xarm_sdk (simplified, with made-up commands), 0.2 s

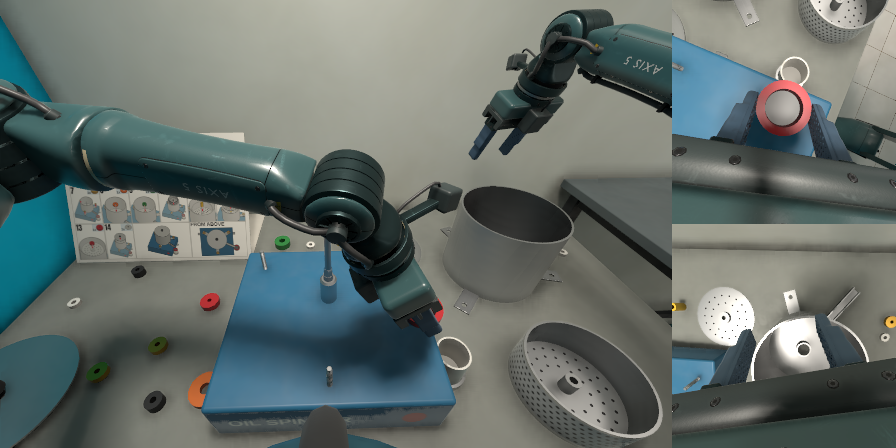R 638 -339 261, 33 8 -94, 25 -97 1, 65. L 327 -119 183, 9 -49 -87, -98 -17 0, 54. Base. Head -2 38. Camera 115 -3 486, 79 -3 -62, -3 -100 0
right.set_servo_cartesian([637.9, -339.2, 261.3, 179.5, -20.0, 14.7])
right.set_gripper_position(503)
left.set_servo_cartesian([326.6, -119.5, 183.0, -179.7, -29.9, -80.1])
left.set_gripper_position(421)
base.move(0.0, 0.0, 0.0)
head.move(-1.9, 38.1)

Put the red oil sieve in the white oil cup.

right.set_servo_cartesian([637.8, -339.1, 260.9, 179.5, -20.0, 14.8])
left.set_servo_cartesian([323.8, -172.4, 179.0, -179.6, -30.2, -80.1])
left.set_gripper_position(386)
